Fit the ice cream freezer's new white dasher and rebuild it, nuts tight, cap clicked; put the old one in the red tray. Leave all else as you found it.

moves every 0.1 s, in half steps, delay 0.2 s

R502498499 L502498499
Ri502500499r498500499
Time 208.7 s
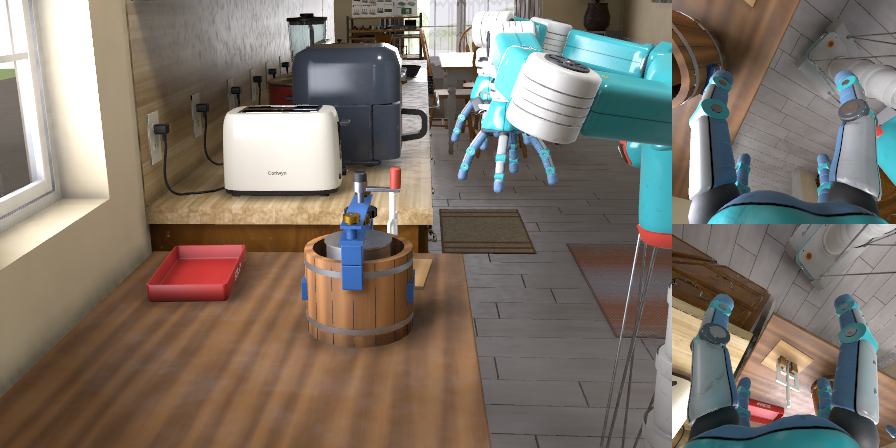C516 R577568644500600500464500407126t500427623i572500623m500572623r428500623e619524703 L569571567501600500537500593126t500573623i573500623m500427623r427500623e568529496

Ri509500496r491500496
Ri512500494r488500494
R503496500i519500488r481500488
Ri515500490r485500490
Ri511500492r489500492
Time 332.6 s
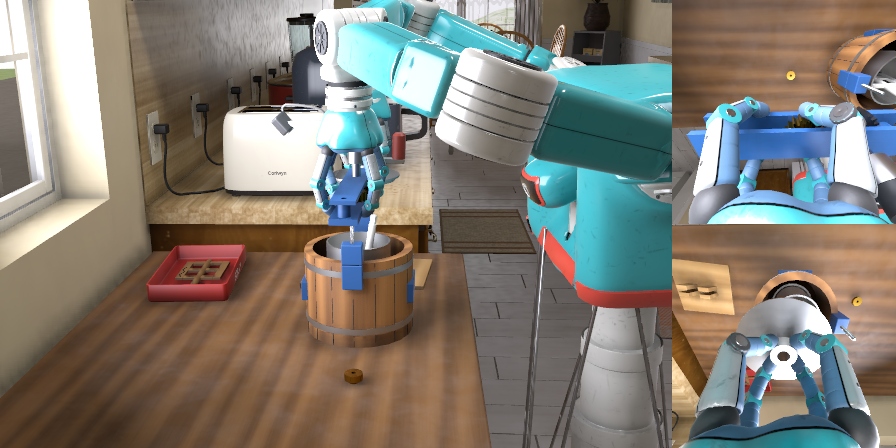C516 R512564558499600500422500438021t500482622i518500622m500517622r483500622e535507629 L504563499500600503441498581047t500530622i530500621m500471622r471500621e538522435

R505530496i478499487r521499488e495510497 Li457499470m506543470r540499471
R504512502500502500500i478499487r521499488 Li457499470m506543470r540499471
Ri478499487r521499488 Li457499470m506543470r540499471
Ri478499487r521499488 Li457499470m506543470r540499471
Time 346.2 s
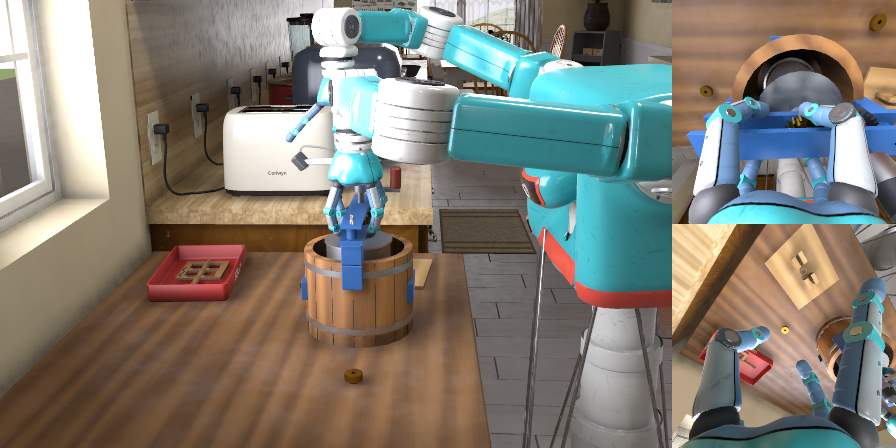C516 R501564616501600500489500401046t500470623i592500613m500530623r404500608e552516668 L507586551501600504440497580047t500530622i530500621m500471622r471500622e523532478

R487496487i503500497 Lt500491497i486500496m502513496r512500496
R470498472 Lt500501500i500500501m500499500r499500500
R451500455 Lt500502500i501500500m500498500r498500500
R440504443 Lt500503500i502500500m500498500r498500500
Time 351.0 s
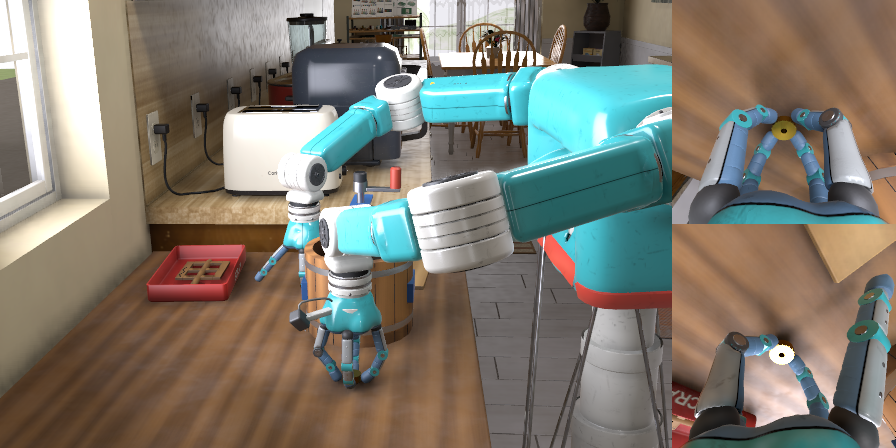C516 R484627600500600500489500401019t500482621i592500612m500515620r409500613e533549648 L503628505500600500401500515024t500519623i518500623m500481623r482500623e531553442

Ri496500503r506500504 Lt500496498i493500497m500506497r507500497
Ri494500504r506500504 Lt500490494i484500491m500515492r516500491
Rm500483491r505500503 Lt500485491i476500486m500522487r524500486
Ri497500502m500482491r505500503 Lm500521487r523500486
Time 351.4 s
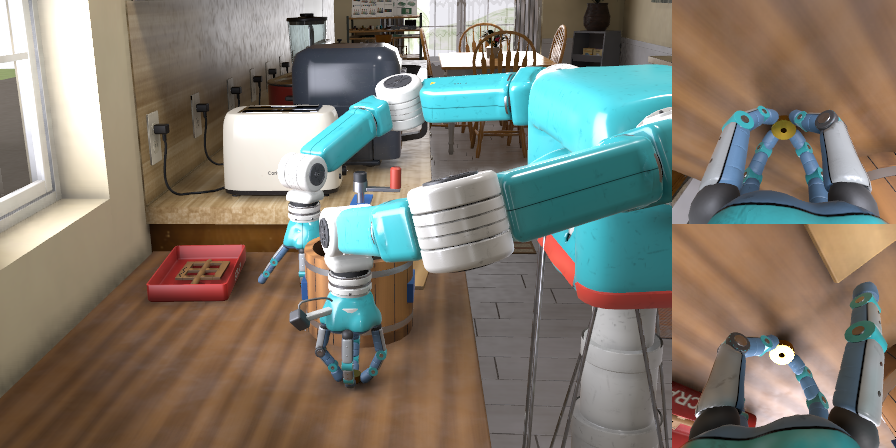C516 R484627600500600500489500401019t500483621i587500616m500515620r414500617e533549648 L503628505500600500401500515021t500517623i517500623m500483623r483500623e531553442

Lr522500487
hold
Li478500487m500520488
hold
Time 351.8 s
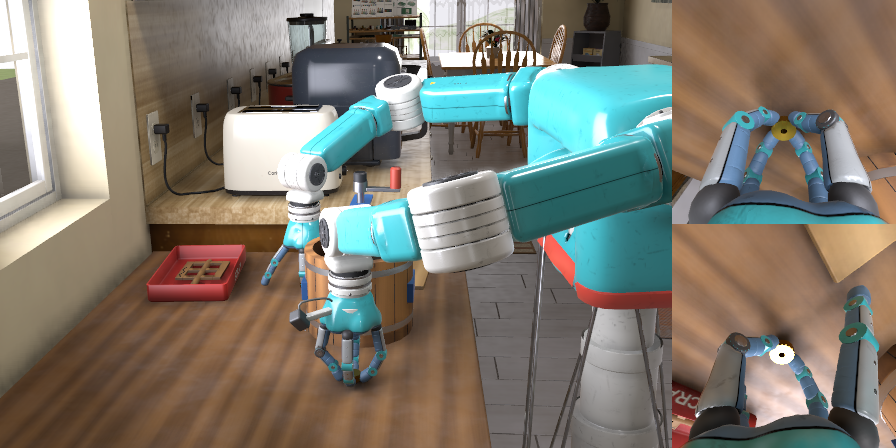C516 R484627600500600500489500401019t500483621i583500619m500515621r419500620e533549648 L503628505500600500401500515019t500516622i516500622m500484622r484500622e531553442

R502494499t500514493m500482490r502500501 L501494502500498500500
R502476499500506500500 L501474502500494500500
R500452500500512500500 L503450500500488500500
R501424502500518500500 L502424499500482500500
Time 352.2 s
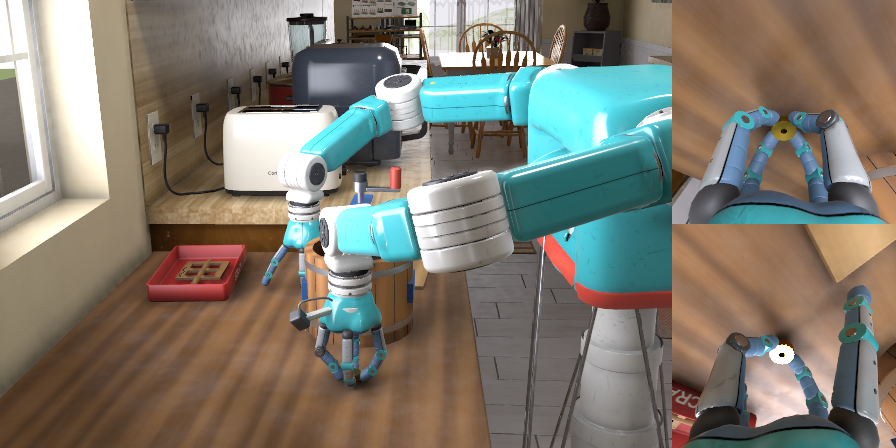C516 R484625600500600500487500401019t500483621i583500619m500515621r421500621e533548649 L503626506500600500401500512019t500516622i516500622m500484622r484500622e531552442

R503406500500522500500 L502406499500476500500
R502398499500524500500e506442508 L503398500500474500500e502474496
R502398499500526500500e508440504 L504396499500474500500e503444495
R502398499500526500500 L503398498500474500500
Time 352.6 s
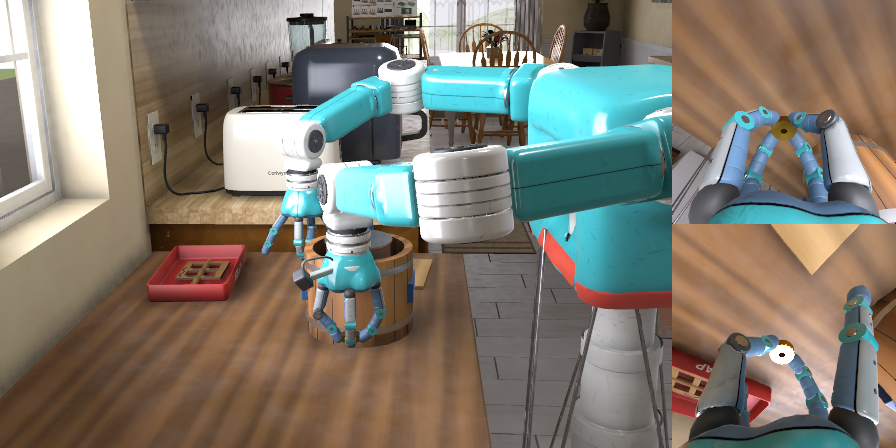C516 R484609600500600500474500403019t500483622i583500619m500515621r421500621e534541650 L503610505500600500400500498019t500516622i516500622m500484622r484500622e531545440

R503398500500524500500 L502396503500474500500
R502396499500524500500 L504398512500472500500
R503398498500526500500 L505402522500470500500
R513400490500528500500 L505414545500470500500
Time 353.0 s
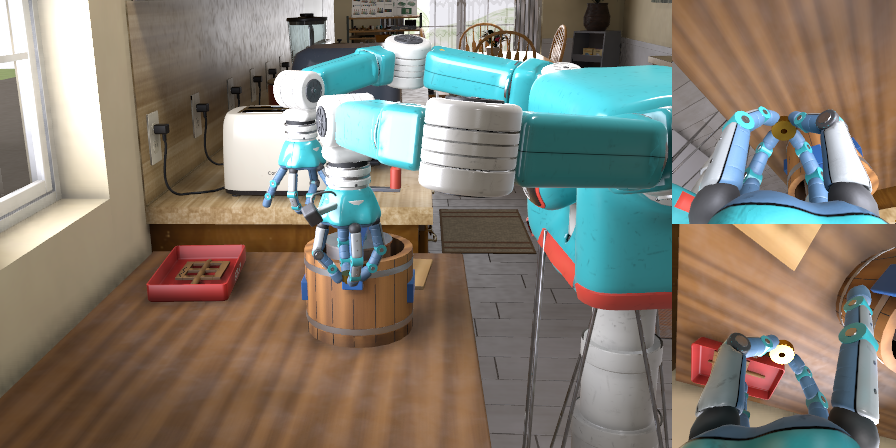C516 R484584600500600500454500411019t500483622i583500619m500515621r421500621e536527651 L503585506500600500403500475019t500516622i516500622m500484622r484500622e533530440

R527406479500528500500e511448491 L505428567500470500500
R543422461500528500500e511450488 L506444582500472500500
R556438448500528500500 L507460589500474500500
R565454441500528500500 L506484585500476500500
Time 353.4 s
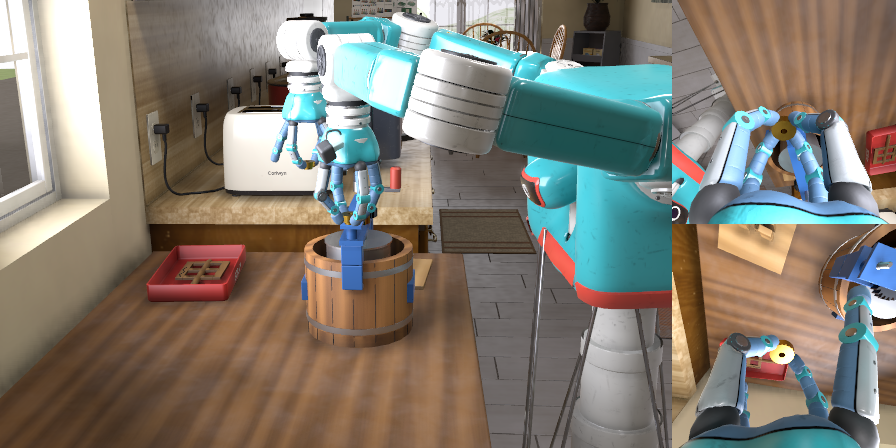C516 R488566596500600500438500422019t500483622i583500619m500515621r421500621e538519650 L503570517500600500410500456019t500516622i516500622m500484622r484500622e531523448

R570466437500526500500 L506504575500478500500
R573482434500524500500 L505522542
R568502438500524500500 L503530513
R545536457500518500500e493498485 L502520499
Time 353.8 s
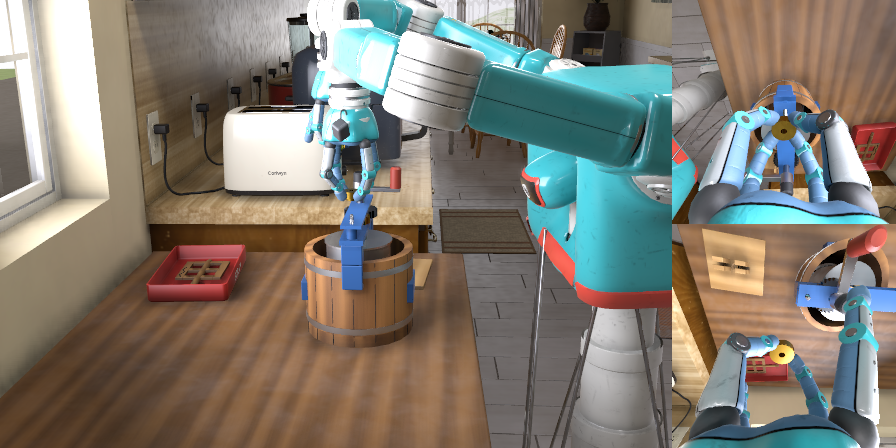C516 R504557582500600500422500438019t500483622i583500619m500515621r421500621e539510645 L504569535500600499419500441019t500516622i516500622m500484622r484500622e526520466

R522564480e489516496 L502506499
R509562495
R504542499
R502518499
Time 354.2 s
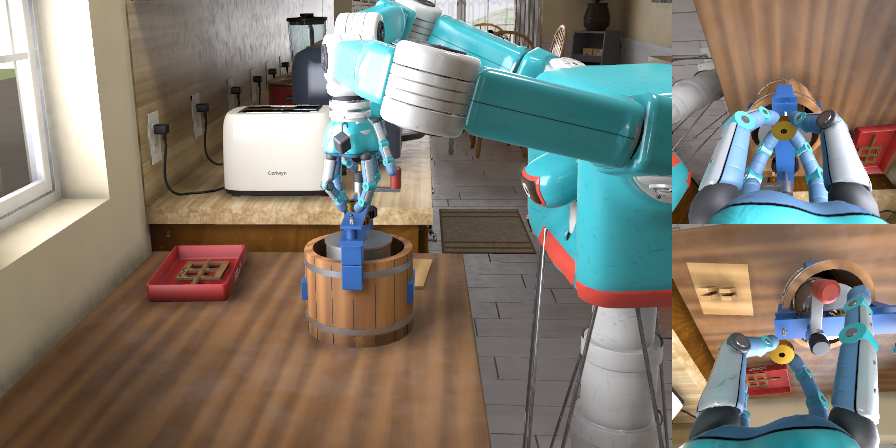C516 R511569576500600500417500444019t500483622i583500619m500515621r421500621e537512643 L504573535500600499419500441019t500516622i516500622m500484622r484500622e526522466

hold
R501498502
hold
hold
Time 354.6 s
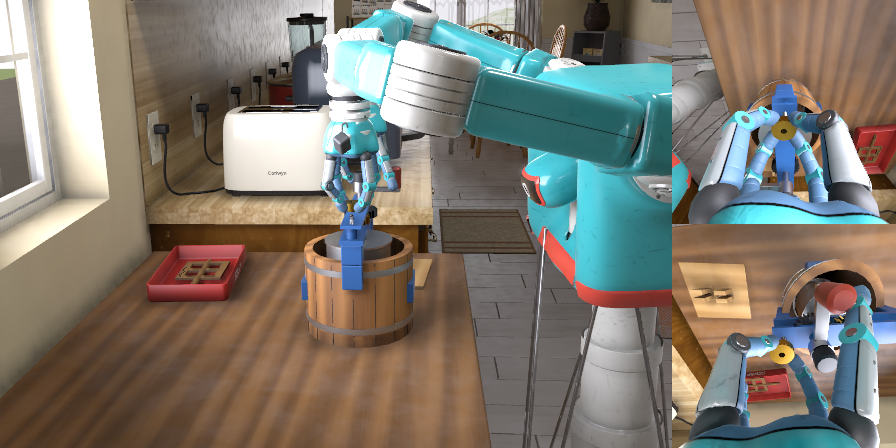C516 R511571575500600500417500444019t500483622i583500619m500515621r421500621e537513643 L504573535500600499419500441019t500516622i516500622m500484622r484500622e526522466

hold
R503498500 L503500500
R502502499 L503504500
R503506498 L502508499
R503508498 L502508499
R503508498 L502508499
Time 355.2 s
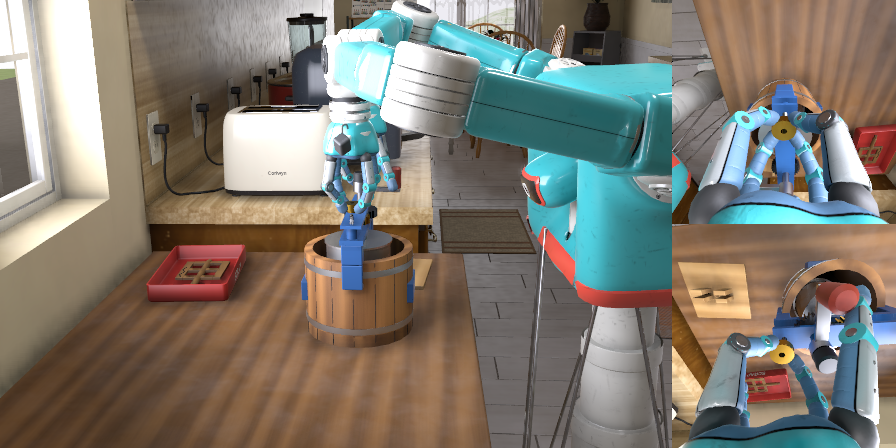C516 R511572575500600500417500444019t500483622i583500619m500515621r421500621e536513644 L505573535500600499419500441019t500516622i516500622m500484622r484500622e526522466

R502508499t500513493m500481489r501500500 L503510500
R503508500 L503508500
R503504500 L503506500
R503500500r502500501
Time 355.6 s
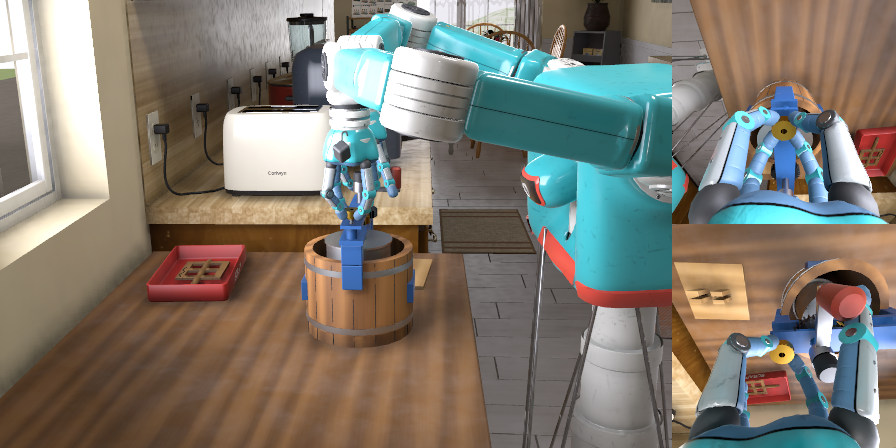C516 R511574575500600500417500444019t500483622i583500619m500515621r422500621e536515643 L504576535500600499419500441019t500516622i516500622m500484622r484500622e526523466

hold
hold
R503498500500502500500 L503498500
R503496500500510500500 L503498500500506500500i479500488m499519489
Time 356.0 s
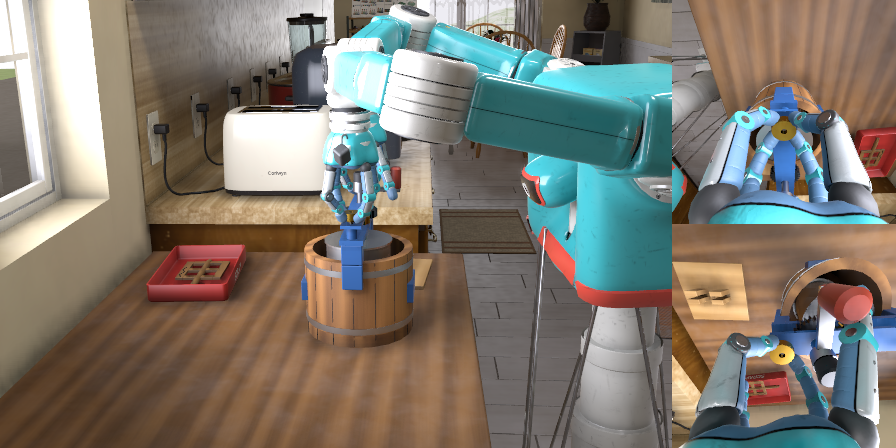C516 R511575575500600500417500444019t500483621i583500619m500515621r424500622e536515643 L504577535500600500419500441018t500516622i516500622m500484622r484500622e525524466

R503496500500546500500 L503498500500546500500
R502498499500586500500e506482495 L503498500500588500500
R500496500500606500500 L503498500500606500500
R501496502500610500500 L503498500500608500500
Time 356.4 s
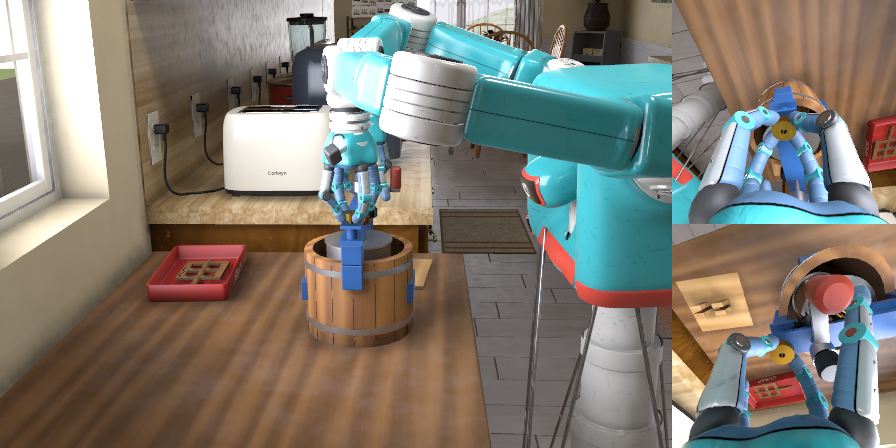C516 R510575575500600500403500476019t500483621i583500619m500515621r424500622e536513643 L504576535500600500404500472019t500516622i516500622m500484622r484500622e525525466

R503498500501610502500 L503498500500608500500t500487493i480500489m499518490r521500488
R503498500501608502500t500510495m500485492e508476494 L503498500500610500500t500490495i484500492m500514493r516500492
R503496500498608501500t500503499m500495498 L503498500498610501500t500497499i494500498m500505498r506500498
R504496502498594501500t500499500m500501500 L503498500498594501500t500501500i501500500m500499500r499500500
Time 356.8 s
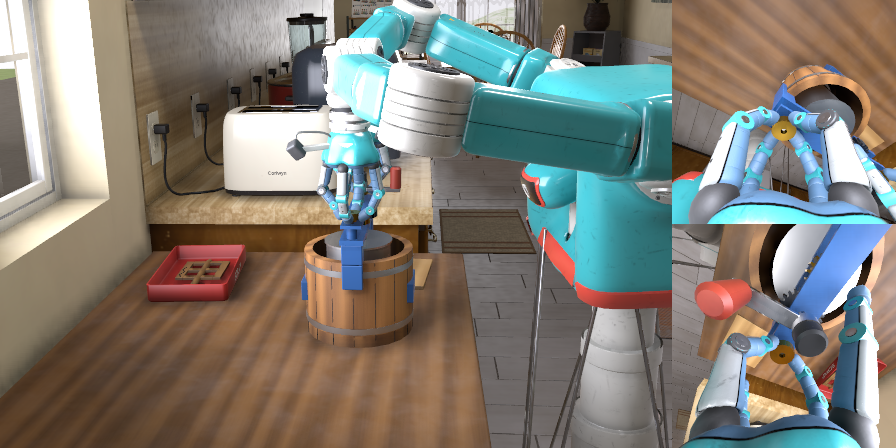C516 R510575575500600500412500547019t500483621i583500619m500515621r424500622e537510642 L504577535500600500409500542019t500516622i516500622m500484622r484500622e525527465

R504498502500518500500t500498500m500502500 L503498500500518500500t500502500i502500500m500498500r498500500
R504498499500436500500t500498500e497510502 L503498500502434499500t500503500i503500500m500497500r497500500
R503498500500398500500 L503498500500398500500t500503500r497500500
R503496500500390500500t500499500 L502496499500390500500
